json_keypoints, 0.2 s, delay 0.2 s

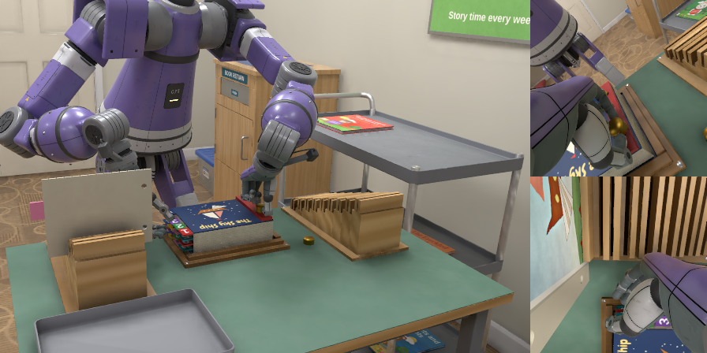R 392 -256 92, 66 57 -50, -38 -32 -87, 27, tips 15 26 124, 21 68 125, 4 68 125, -12 69 122. L 426 -19 74, 0 1 -100, 95 -31 0, 12, tips 17 -27 107, 18 -65 108, 7 -43 74, -10 -40 66. Base. Camera 1275 -801 538, -70 65 -31, 67 74 4
{"right": {"points": [313.0, -323.7, 152.1, 400.8, -248.1, 112.9, 382.9, -263.4, 71.9], "thumb": [15.3, 25.7, 124.5], "index": [20.9, 68.0, 125.3], "middle": [4.1, 68.0, 125.3], "ring": [-12.4, 69.0, 121.7]}, "left": {"points": [426.1, -19.4, 194.4, 441.5, -23.7, 74.4, 411.1, -13.9, 74.4], "thumb": [17.3, -27.3, 106.6], "index": [17.9, -65.3, 108.0], "middle": [6.6, -43.4, 74.0], "ring": [-9.9, -40.1, 65.7]}, "base": [0.0, 0.0, 0.000]}

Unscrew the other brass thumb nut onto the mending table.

{"right": {"points": [313.0, -323.7, 152.1, 400.8, -248.0, 113.1, 382.8, -263.5, 71.6], "thumb": [15.2, 25.6, 124.5], "index": [20.9, 68.7, 124.9], "middle": [4.1, 68.2, 125.4], "ring": [-12.4, 68.9, 121.7]}, "left": {"points": [426.7, -19.3, 193.9, 436.8, -19.2, 73.9, 416.8, -17.7, 73.9], "thumb": [17.1, -32.3, 104.4], "index": [18.6, -58.1, 104.9], "middle": [6.6, -43.5, 71.5], "ring": [-9.9, -40.1, 63.2]}, "base": [0.1, 0.1, 0.000]}
